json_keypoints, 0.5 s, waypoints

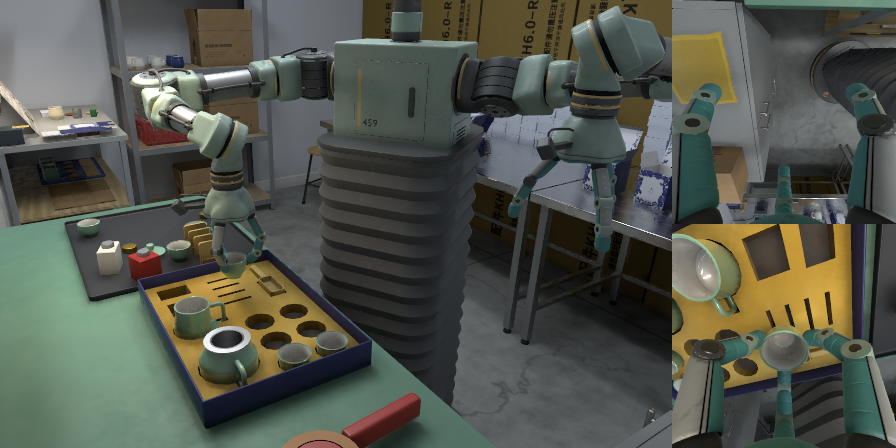R 437 -178 1007, 0 0 -100, -98 -21 0, 48, tips 0 -31 146, 28 16 146, -27 16 146. L 376 404 1180, 0 0 -100, 0 -100 0, 142, tips 0 82 147, 71 -41 147, -71 -41 147. Base. Camera 1157 428 1456, -82 -43 -38, -47 88 0
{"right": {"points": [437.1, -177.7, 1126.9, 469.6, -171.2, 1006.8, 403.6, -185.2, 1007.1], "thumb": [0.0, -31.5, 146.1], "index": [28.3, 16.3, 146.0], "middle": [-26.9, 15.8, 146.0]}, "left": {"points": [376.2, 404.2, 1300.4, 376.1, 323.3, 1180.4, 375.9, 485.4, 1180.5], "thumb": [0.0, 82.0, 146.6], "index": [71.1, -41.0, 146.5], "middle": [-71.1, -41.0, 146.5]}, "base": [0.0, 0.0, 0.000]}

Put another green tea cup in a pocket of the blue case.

{"right": {"points": [522.0, -28.5, 1110.4, 548.0, -21.8, 990.5, 496.5, -34.6, 990.4], "thumb": [0.0, -22.6, 143.6], "index": [15.2, 9.1, 141.5], "middle": [-14.0, 8.5, 141.6]}, "left": {"points": [376.0, 404.7, 1300.3, 375.9, 323.8, 1180.2, 375.7, 485.9, 1180.4]}}
